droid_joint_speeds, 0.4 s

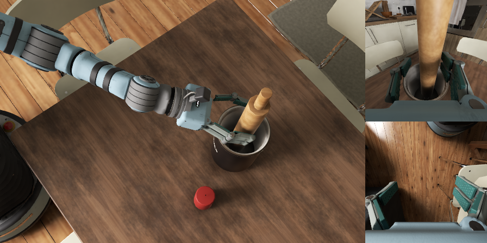R joints 31 0 66 0 -96 0, 454 -212 701, 0 0 -100, 0 100 0, 120. L joints 40 37 53 -14 -32 -137, 593 643 965, 71 66 -26, 68 -73 0, 70. Torso joints 302. Camera 751 300 1836, -26 25 -93, 62 79 4

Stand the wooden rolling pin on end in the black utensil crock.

[0.00, 0.00, 0.01, 0.00, 0.00, 0.00, 0.00, -0.56, 0.14, 0.96, 0.10, -0.56, 0.23, 0.07, 0.000]
